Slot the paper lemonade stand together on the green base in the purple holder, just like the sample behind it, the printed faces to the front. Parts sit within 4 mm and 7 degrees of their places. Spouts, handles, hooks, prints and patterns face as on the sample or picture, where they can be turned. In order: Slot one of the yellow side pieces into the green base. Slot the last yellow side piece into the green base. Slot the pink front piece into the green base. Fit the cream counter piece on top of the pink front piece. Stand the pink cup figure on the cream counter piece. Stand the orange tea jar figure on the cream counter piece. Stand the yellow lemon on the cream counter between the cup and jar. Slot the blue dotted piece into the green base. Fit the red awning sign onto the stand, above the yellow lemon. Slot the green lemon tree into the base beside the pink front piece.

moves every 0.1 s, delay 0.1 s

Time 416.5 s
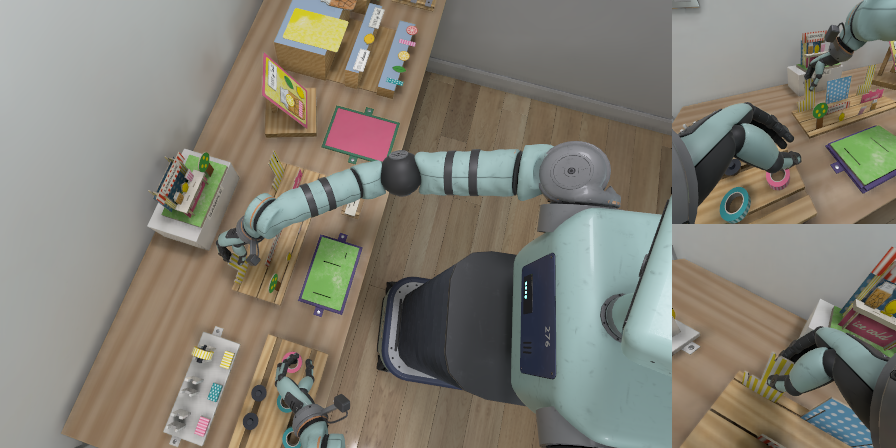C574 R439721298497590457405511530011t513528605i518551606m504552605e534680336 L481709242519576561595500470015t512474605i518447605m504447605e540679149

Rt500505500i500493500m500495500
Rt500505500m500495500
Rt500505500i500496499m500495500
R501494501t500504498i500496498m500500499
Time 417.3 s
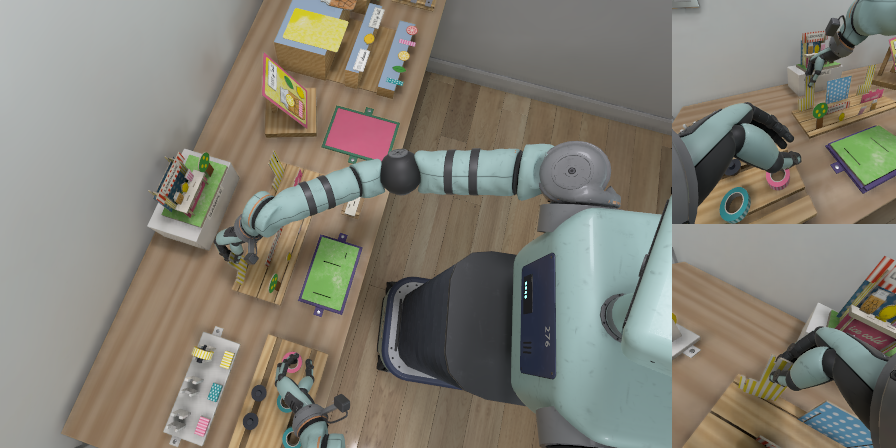C574 R439718298497590457405511530000t513533605i518544605m503546605e533678336 L481709242519576561595500470015t512474605i518447605m504447605e540679149

hold
hold
R501498501
hold
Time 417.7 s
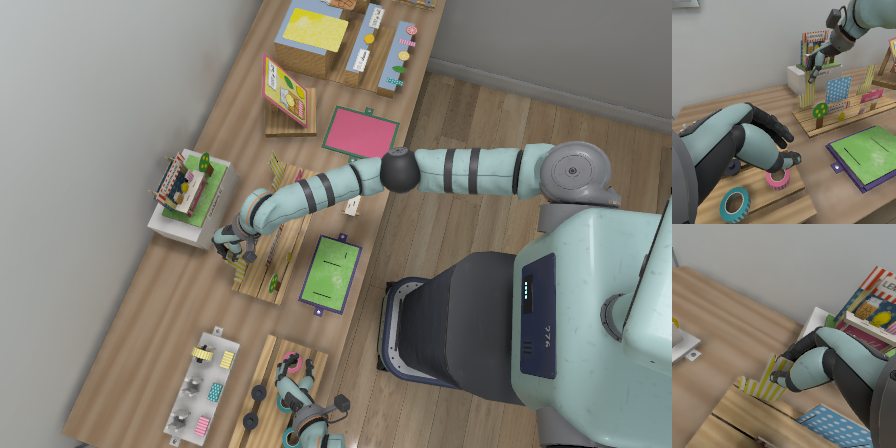C574 R439715298497590457405511530000t512533604i518544605m503546605e533677336 L481709242519576561595500470015t512474605i518447605m504447605e540679149

R503496500
R506493500499498501500
R509488500498495502500
R513480499496490504500
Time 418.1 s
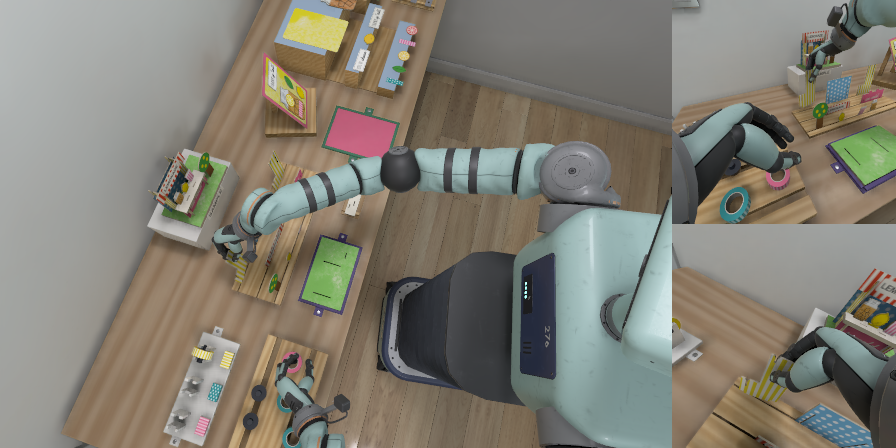C574 R440714298497590457405511529000t512533604i518544605m503546605e533678338 L481709242519576562595500470015t512474605i518447605m504447605e540679149

R517476500495487505500
R519475499494485505500
R519476499494484506500
R519478499494484506500
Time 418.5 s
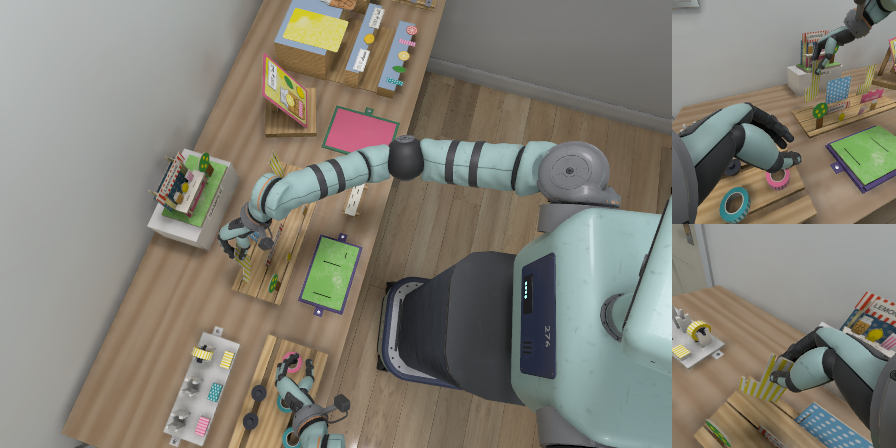C574 R446705298499587450401505511000t512533604i518544605m503546605e537680346 L481709242519576562595500470015t512474605i518447605m504447605e540679149

R519481498493484506500t502504499m500499500
R520484498493483506500
R521486498494483506500
R522490498494484506500
